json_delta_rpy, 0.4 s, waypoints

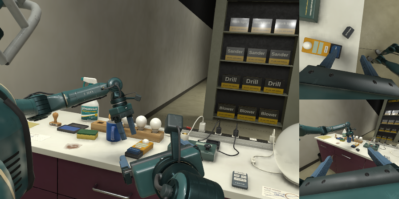R 385 -58 1162, 22 97 -11, 94 -18 28, 110. L 544 457 1017, 25 -30 -92, -77 -64 0, 72. Camera 146 -499 1368, 44 88 -19, 90 -44 7

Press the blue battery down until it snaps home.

{"right": {"position": {"x": -0.1, "y": 0.0, "z": -0.1}}, "left": {"position": {"x": -41.6, "y": -22.9, "z": 43.9}, "rotation": {"roll": -7.1, "pitch": -5.4, "yaw": 0.5}}}
